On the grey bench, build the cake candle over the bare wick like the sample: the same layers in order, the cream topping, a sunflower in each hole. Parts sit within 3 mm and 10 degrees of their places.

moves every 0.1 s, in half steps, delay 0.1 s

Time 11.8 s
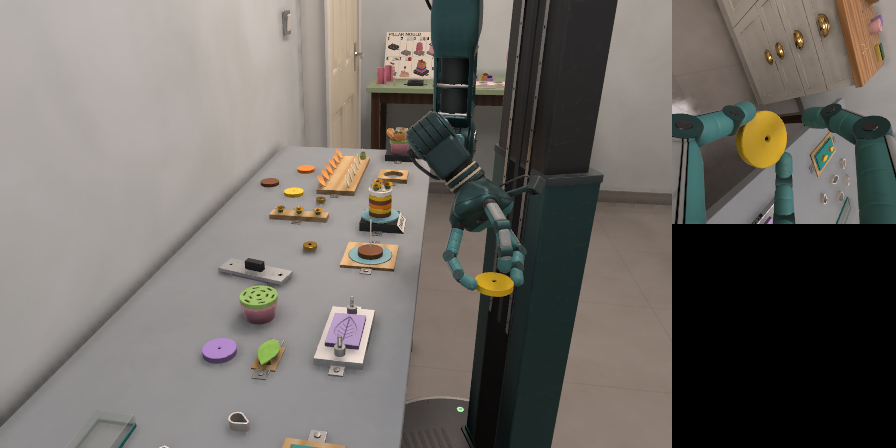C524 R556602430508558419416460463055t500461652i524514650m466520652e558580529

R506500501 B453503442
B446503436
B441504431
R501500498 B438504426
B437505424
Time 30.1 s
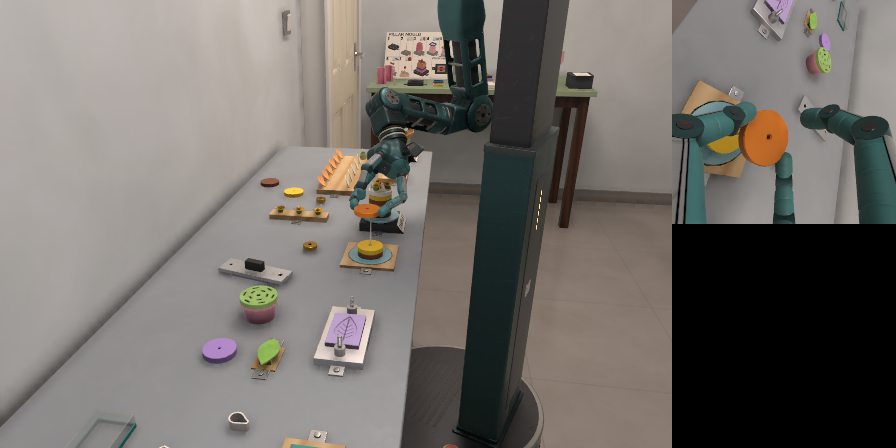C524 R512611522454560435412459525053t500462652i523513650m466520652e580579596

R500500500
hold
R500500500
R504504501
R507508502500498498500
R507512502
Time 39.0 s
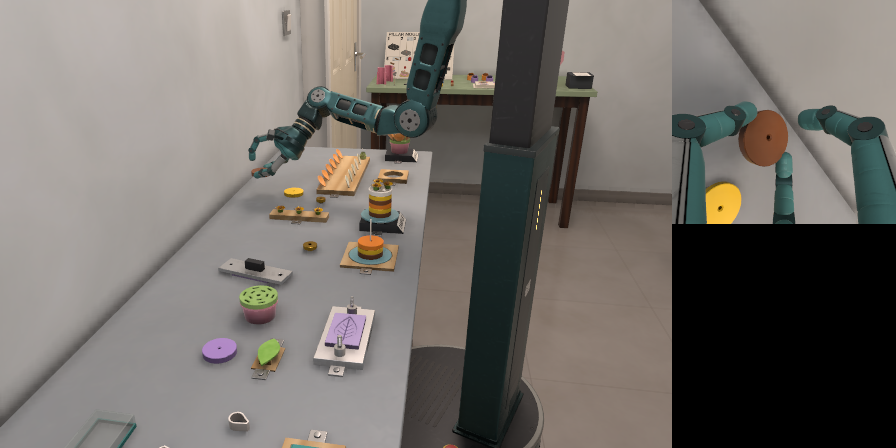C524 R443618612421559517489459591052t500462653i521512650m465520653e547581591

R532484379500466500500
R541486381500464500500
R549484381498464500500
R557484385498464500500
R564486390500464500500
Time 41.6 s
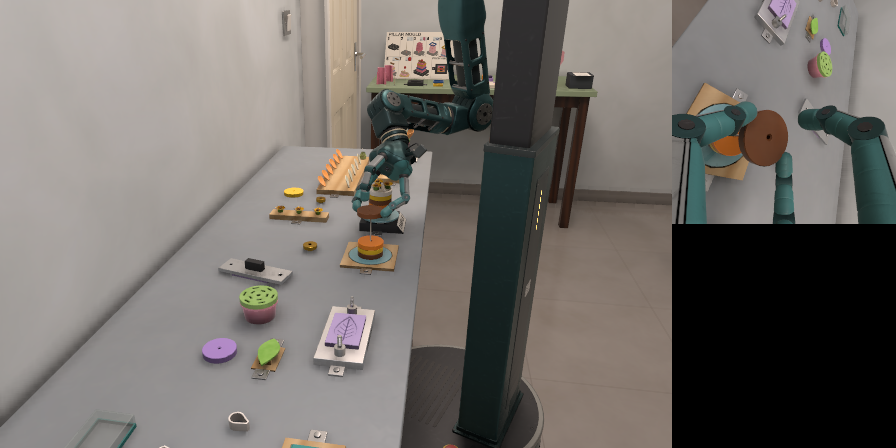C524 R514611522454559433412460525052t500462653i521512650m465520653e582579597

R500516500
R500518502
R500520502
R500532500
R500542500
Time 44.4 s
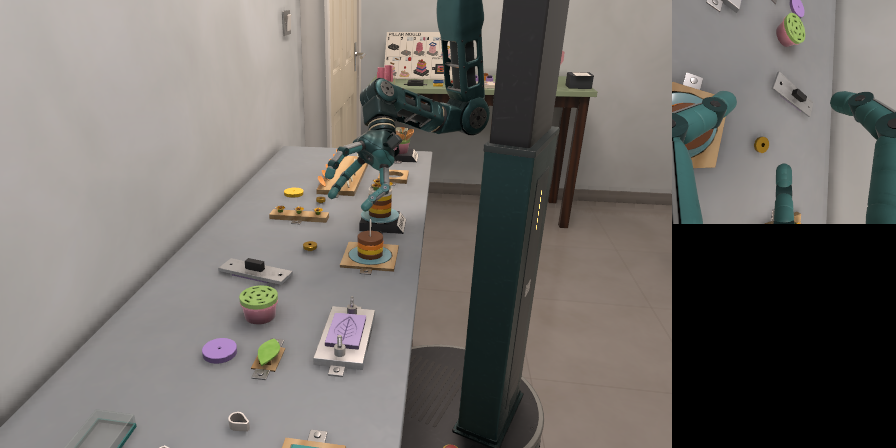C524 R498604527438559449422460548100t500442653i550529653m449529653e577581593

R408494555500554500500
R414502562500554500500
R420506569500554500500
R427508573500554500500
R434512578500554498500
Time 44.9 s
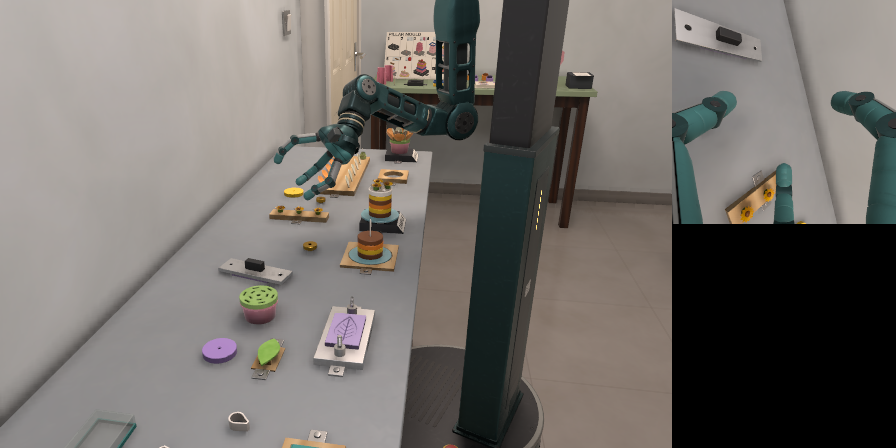C524 R472603544422560485455461580100t500442653i550529653m449529653e569582588

R442516582500554498500
R449518586500556500500
R458520588500554500500
R464520591500554500500
R473522593500554498500
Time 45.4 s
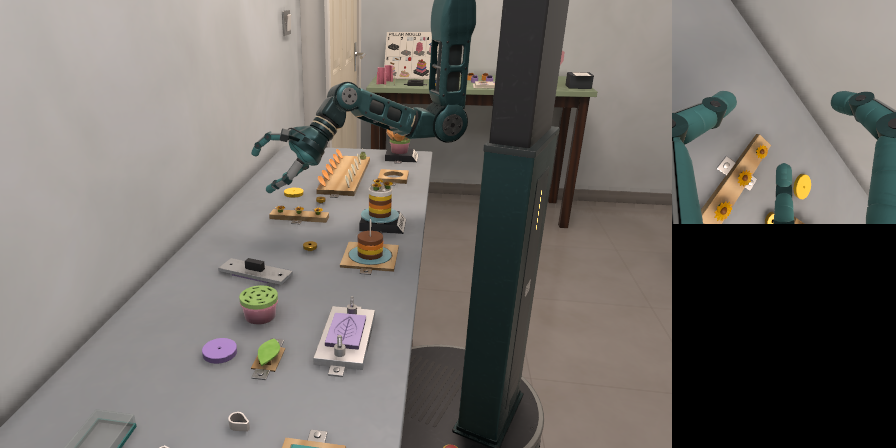C524 R457607568425561524500463593100t500442653i550529653m449529653e562583585

R479522592500554498500
R487524592501554498500
R495526590502554500500
R503528588500554500500
R511528586500554498500
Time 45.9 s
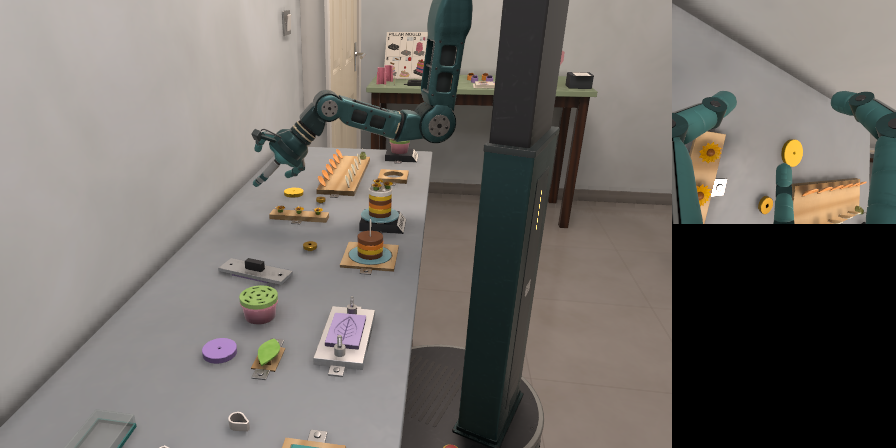C524 R453614594448562558545463581100t500442653i550529653m449529653e555583584

R518528582500554498500
R521528577500554498500
R527530570500552498500
R530528563500550498500
R529524551500542500500
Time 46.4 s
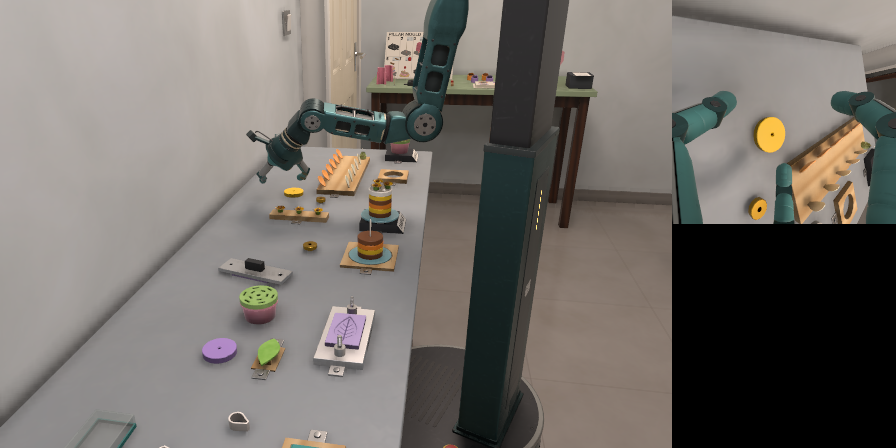C524 R458622617483564575578462549100t500442653i550529653m449529653e548582584

R524518539500534500500
R518514524500522498500
R510508514500514498500
R505504505500506500500
hold
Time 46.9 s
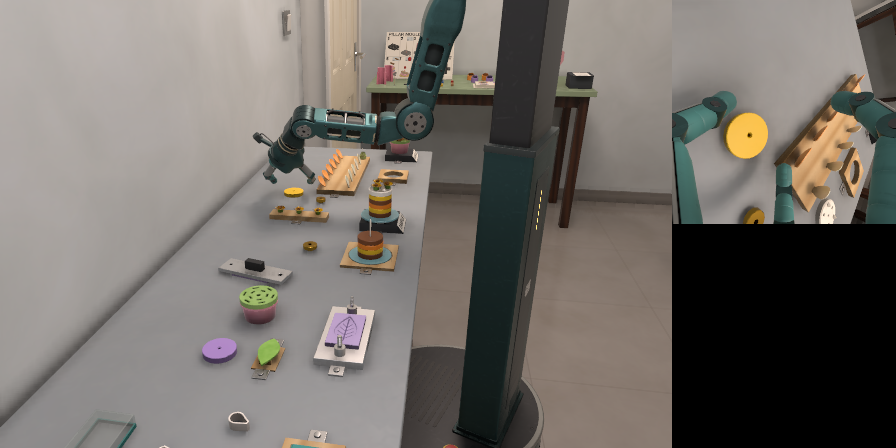C524 R465626626506564577589462526100t500442653i550529653m449529653e543581585

hold
R500500500
R500504500500502500500t500503500i498499500m502499500
R500528500500506500500t500508500i493496500m506496500
R500548498500510500500t500512500i490494500m510495500
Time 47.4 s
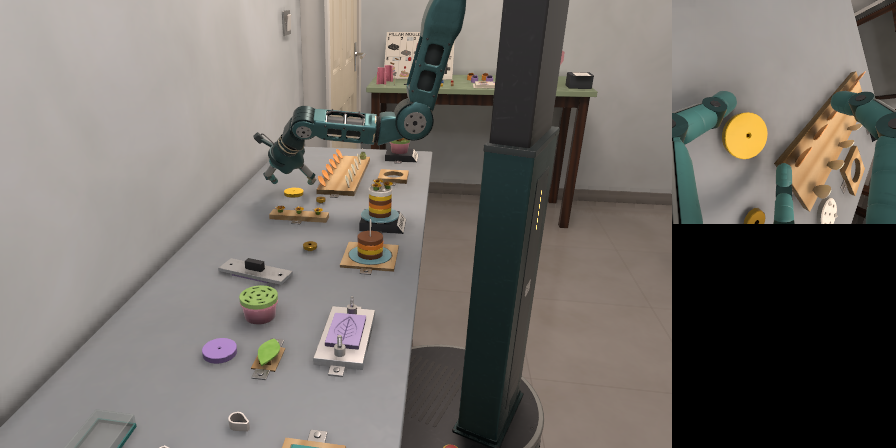C524 R465627627506564577589462525099t500443653i550529653m449529653e543581585

R501546498500510500500t500510500i490494500m510494500
R500530498500506500500t500511500i490494500m510494500
R502516500500504500500t500512500i489494500m510494500
R500508500t500513500i489494500m511494500
R500506500t500502500i495497500m507496500
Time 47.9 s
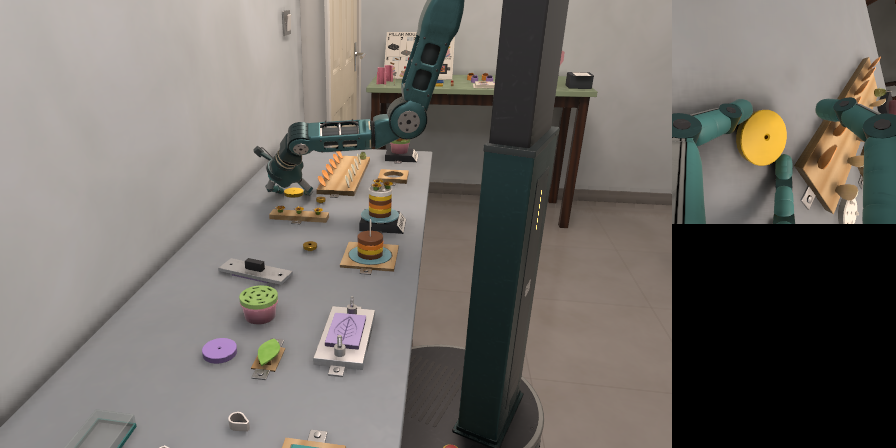C524 R465636626512564576590461518066t500460653i535520653m463521653e539580585

Rt500499499i495497499m500500499
R500506502t500506498m505497498
Rt500511497i493496497m509495497
Rt500514497i491495497m514492497
Rt500512497
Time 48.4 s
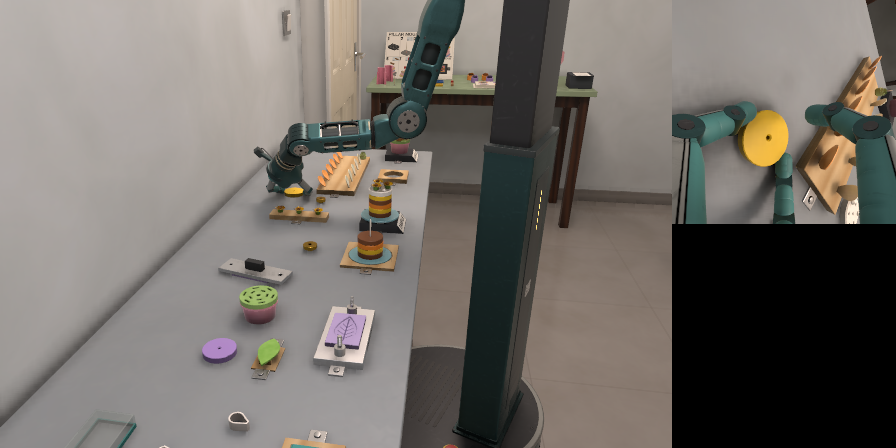C524 R465637626512563576591461518056t500462653i526515652m465520652e539580585

R500498500
R500490500
R500480500
R500470500
R502460500
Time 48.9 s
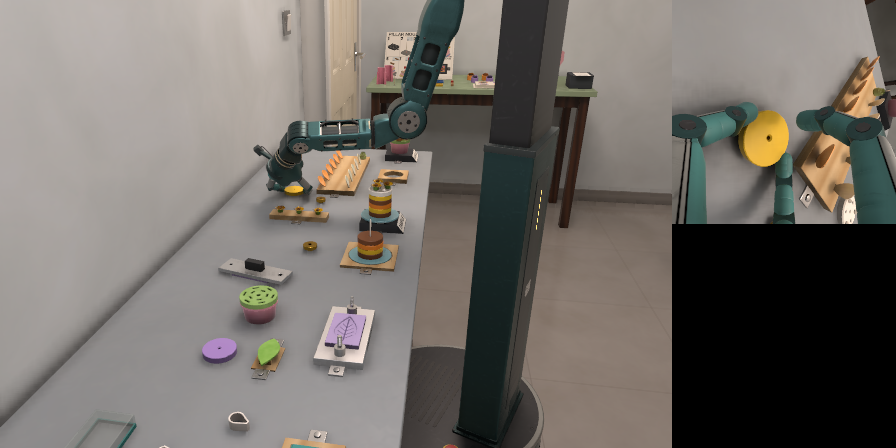C524 R465635626512564576591462518050t500463653i519511649m465520653e540580585

R502454500
R500464500
R498478500
R498490500
R500496500
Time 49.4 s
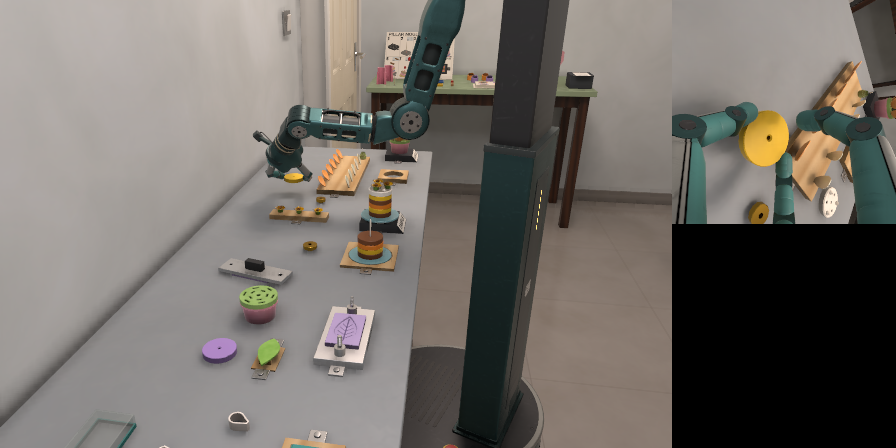C524 R465625626512564576591462518050t500463653i519511649m465520653e541580585

hold
hold
R495498495500494500500
R488496486500484500500
R480492470500470500500
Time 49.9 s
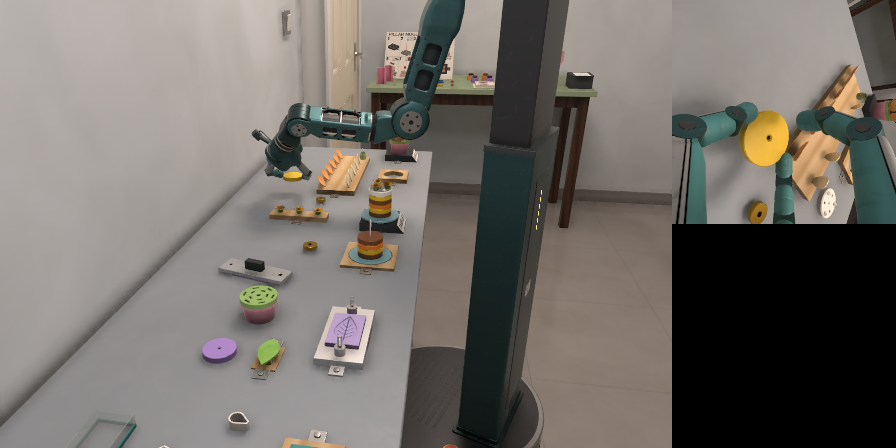C524 R464624625509564576590462521050t500463653i519511649m465520653e541580585

R472488453500460500500
R469484440500452500500
R469484433500446500500
R474484426500444500500
R479484421500444500500
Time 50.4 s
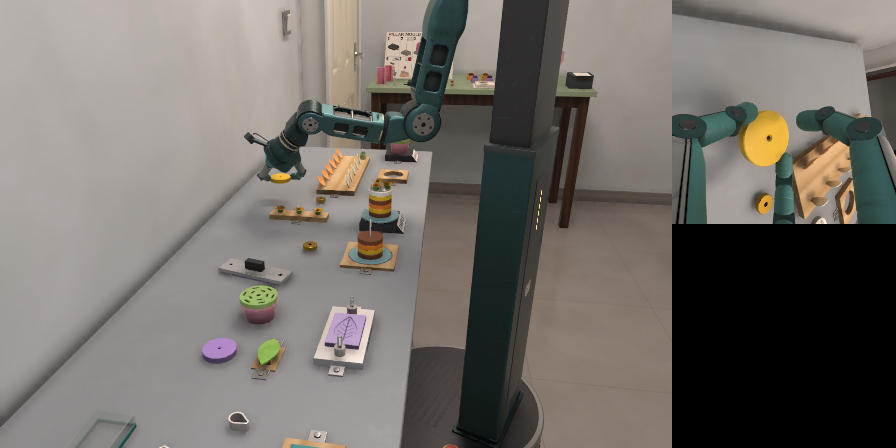C524 R456621610477563574573461556050t500463653i519511649m465520653e547582584

R486484417498444500500
R492484416498446500500
R499486412500446500500
R507486410500444500500
R515486410500444498500
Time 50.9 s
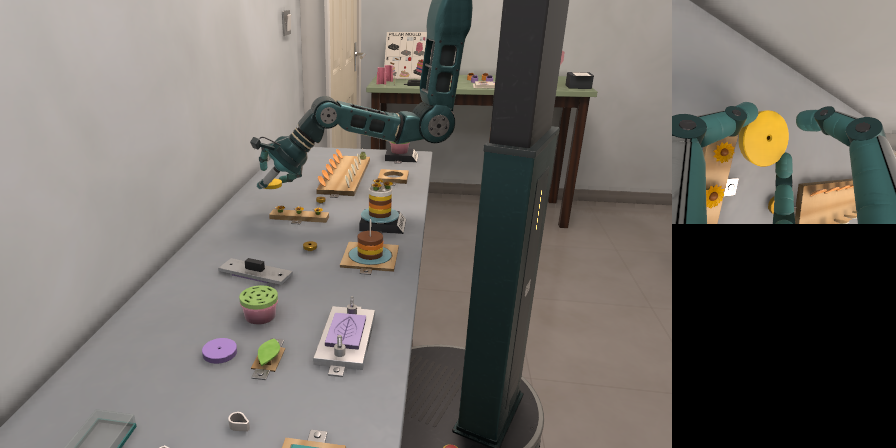C524 R453616586443564552535461585050t500463653i519511649m465520653e555583584

R521486408500444500500
R531486408500444500500
R540486410500446498500m515493496
R547488413500446498500
R553490415500444500500
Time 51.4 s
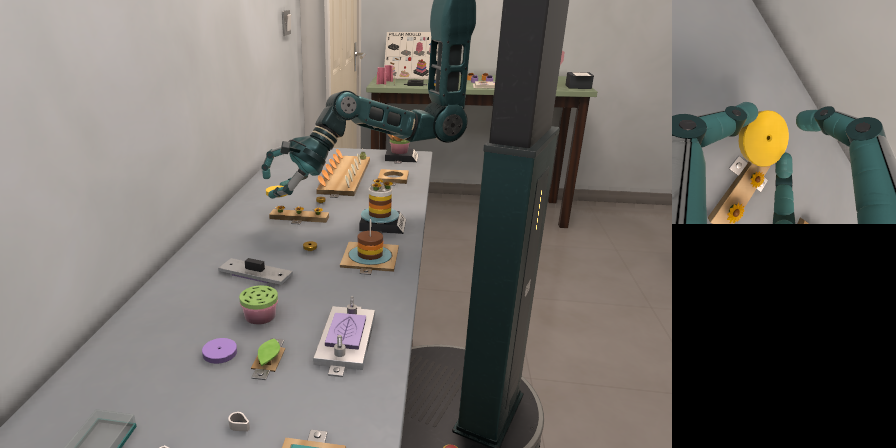C524 R460612560425564517487461591050t500463653i519511649m465520653e562583585

R561488419500444500500
R570488423500444498500m515493496
R577490428500444498500m515493496
R583492435500444500500m515493496
R587492442500446500500m515493496
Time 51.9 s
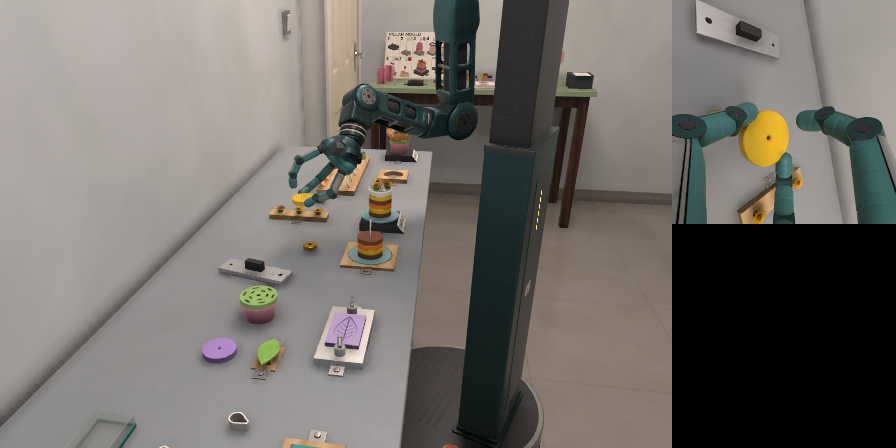C524 R479609537427564476443461572050t500463653i519511649m465520653e569582589

R593494449500446498500m515493496
R595496458500446498500m515493496
R592498465500448500500m515493496
R582504474500454498500m515493496
R566506484500464498500m515493496
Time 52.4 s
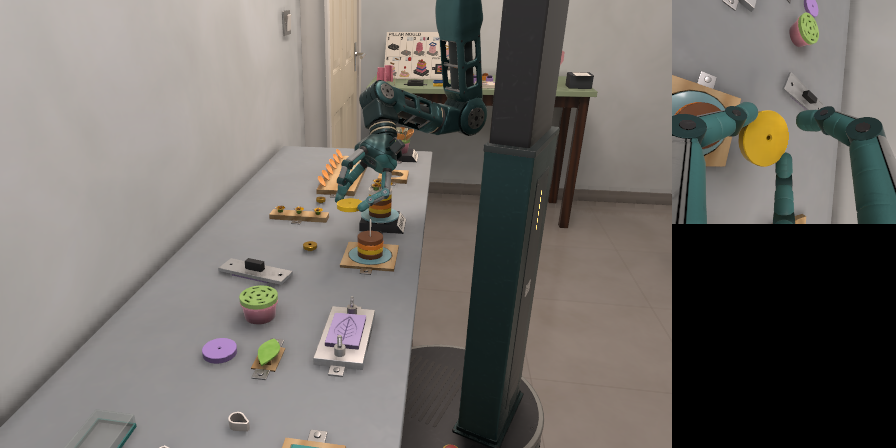C524 R505608524447564444415461536050t500463653i519511649m465520653e576581593

R545510491500478500500m515493496
R526514496500488500500m515493496
R510510500500494498500m515493496
Rm515493496
Rm515494496
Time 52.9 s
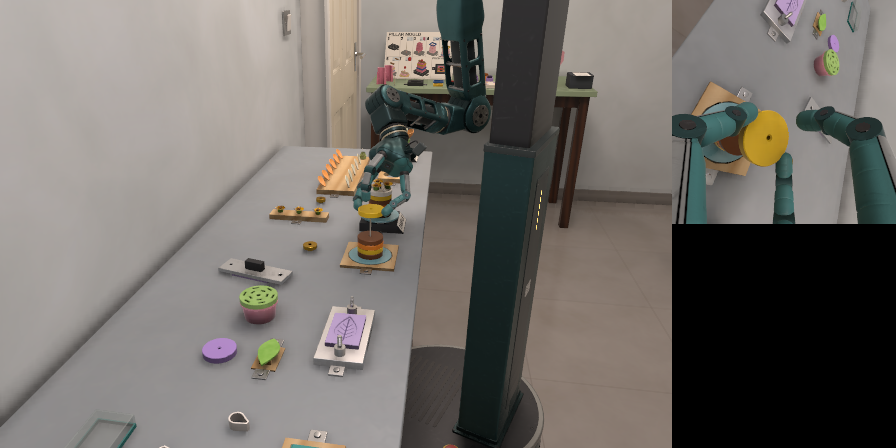C524 R514610522457564436410462523050t500463653i519511649m465520653e579580596

Rm515494496
R500502500m515494496
R498508500502500501500m515494496
R498514500m515494496
R498516500m515494496
R500514500m515494496
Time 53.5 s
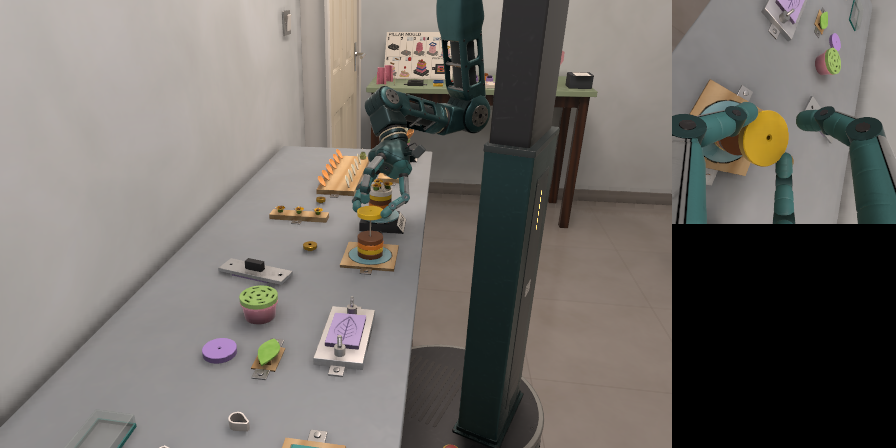C524 R514612522456564437411461522050t500463653i519511649m465520653e579580596

R500514500m515494496
R500516500m515494496
R500524500m515494496
R500532500m515494496
R500534500m515494496
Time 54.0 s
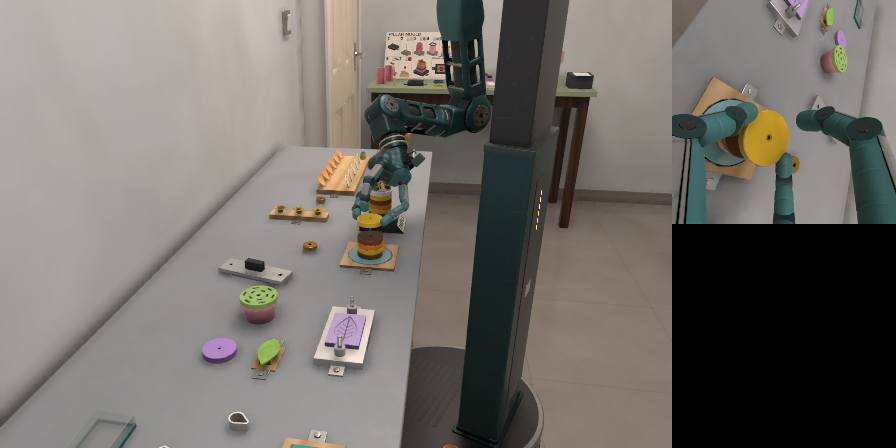C524 R514617522456564437411461522050t500463653i519511649m465520653e579580596

R500530500m515494496
R500520500m515494496
R500512500m515494496
Rm515494496
Rm515494496
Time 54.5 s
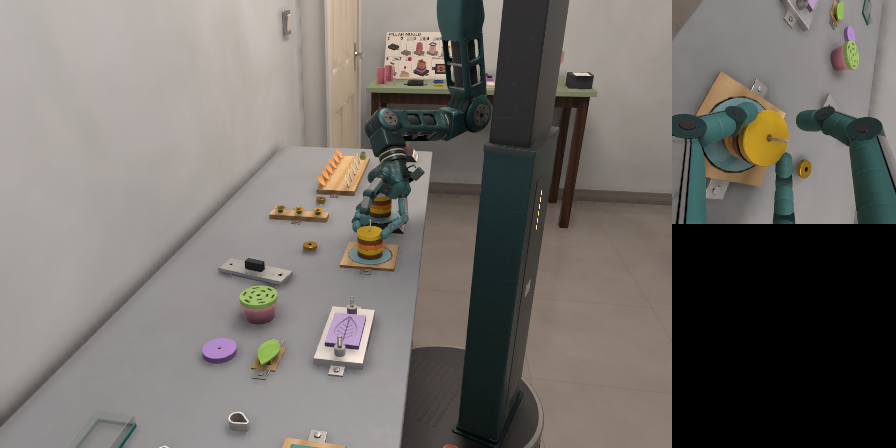C524 R514624522456564437411461522050t500463653i519511649m465520653e580580596

Rm515494496
Rm515494496
Rt500508498m511496497
Rt500503500m504498500
R500498500t500499500i501500500m499500500
Rt500499500i501501500
R500498500t500498500i502501500m499501500
R500496500t500498500i503502500m498501500
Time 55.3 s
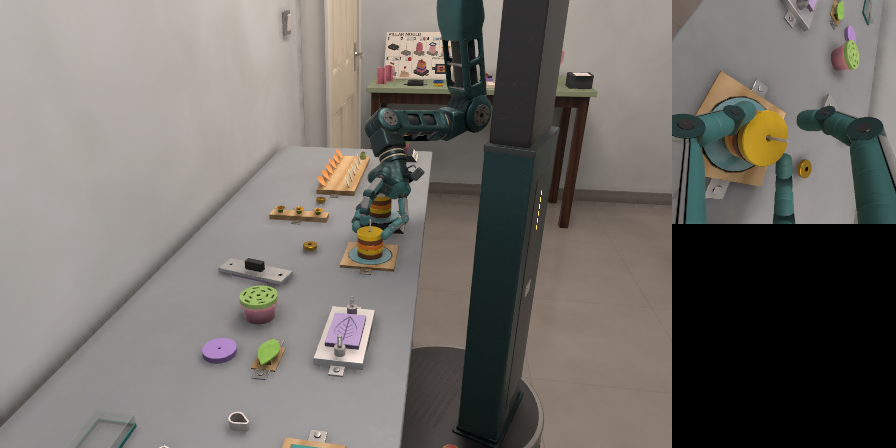C524 R514623522456564437411461522053t500461653i520512649m463521653e580580596

R500492500t500495500i508504501m495503500
R500480500t500490500i518511503m491505500
R496464501500502500500t500486500i522513503m488507500
R478444503500506500500t500485500i522513502m487507500
R452432507500510500500t500491499m492504499
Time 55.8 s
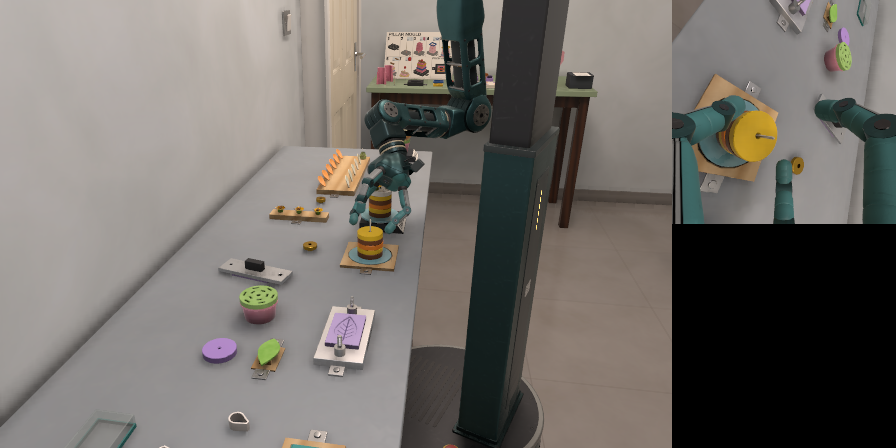C524 R513617522456564437411461523085t500448653i539523653m453527653e579580596

R420438519500516500500m498501499
R396452531500522500500m502499500
R388466546500524502500
R389478560500526502500
R399486576500526500500
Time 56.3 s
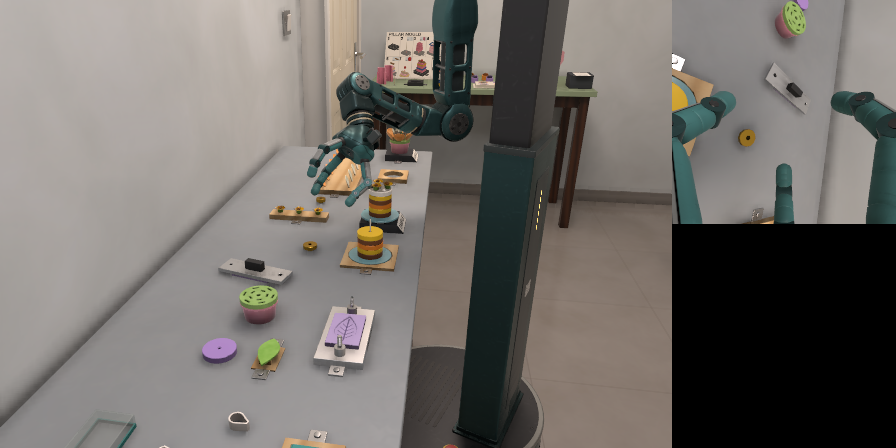C524 R488604531445564446416461539100t500442652i550529653m449529653e566582587

R408490586500526502500
R416494594500528502500
R426500602500528502500
R441502611500528502500
R452504617502528501500
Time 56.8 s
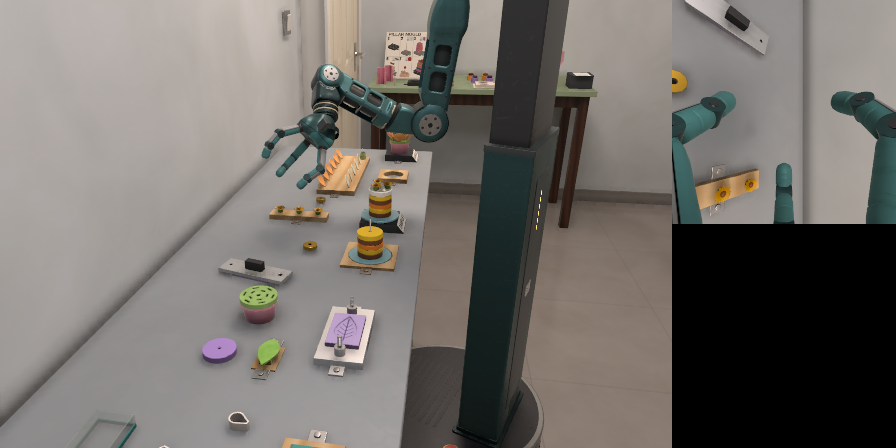C524 R464602557433563461429461558099t500442652i550529653m450529653e553582585

R466506622502528500500
R479506625500530500500
R495510625500530502500
R508512626502530501500
R524512624502530500500
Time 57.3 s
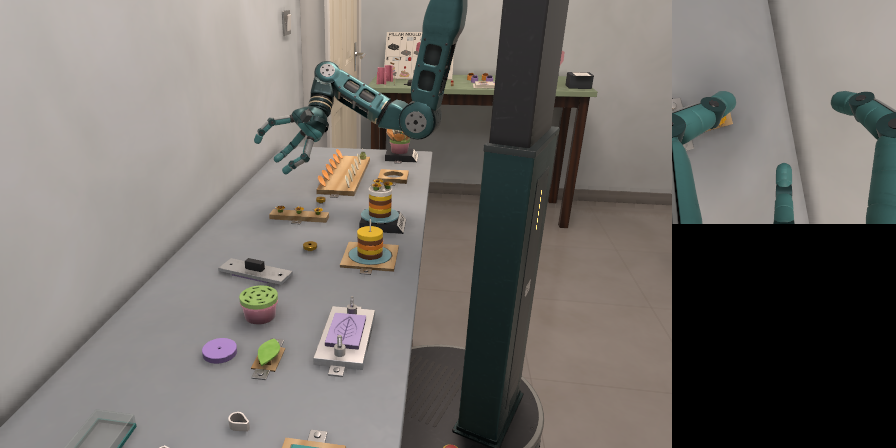C524 R458604591425563480447460575099t500442652i550529653m450529653e549582590

R537512619500530502500
R554516612500532502500
R567520605502532500500
R580522594502532500500
R592522583500534500500
